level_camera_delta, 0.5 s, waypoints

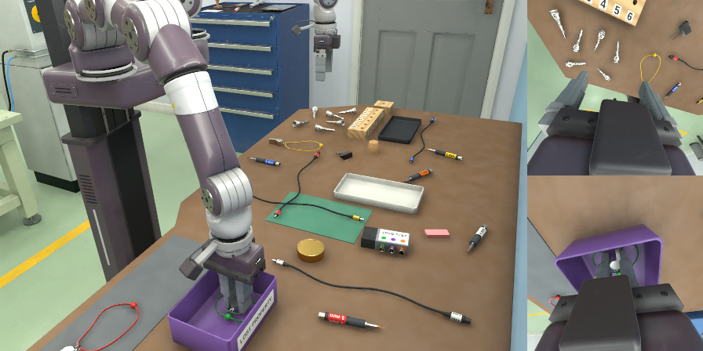R -71 557 571, 0 100 1, 86 0 -51, 19. L 174 378 1370, 0 100 0, -32 0 -95, 94. Base. Camera 577, -2 48 88, 100 5 0

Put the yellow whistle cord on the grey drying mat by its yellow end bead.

R500500500500500500516 L500500501500500500500 B500500500
